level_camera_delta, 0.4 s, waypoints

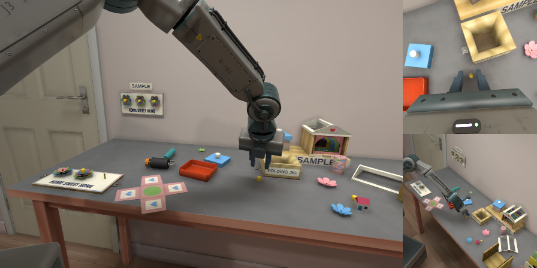R 182 237 550, 19 86 46, 92 1 -40, 30. Base. Camera 294, 1 26 96, 100 -2 0

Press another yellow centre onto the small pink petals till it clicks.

R503517501499501499500 B500500500
